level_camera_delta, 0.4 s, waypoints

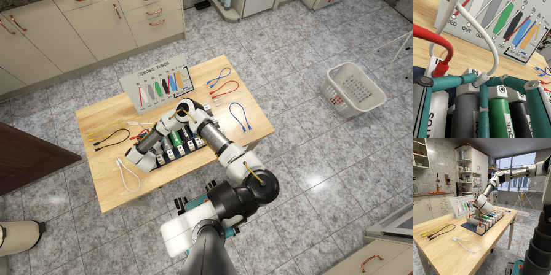R -289 1041 467, 3 49 87, 99 -16 6, 8, tips 0 -15 198, 4 7 197, -4 6 196. Base. Camera 1122, 0 93 36, 100 0 0

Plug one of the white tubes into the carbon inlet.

R503504498499500499503t500522492i482484490m515488492 B500500500
